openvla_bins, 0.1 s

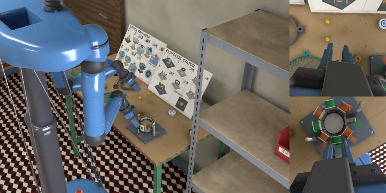R -47 151 2118, 44 66 61, 26 56 -79, 21. L -50 -51 2315, 49 54 68, 45 52 -73, 26. Base. Camera 1403, 0 -82 -57

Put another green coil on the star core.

128 128 128 128 127 130 85 128 128 128 128 128 128 71 128 128 128
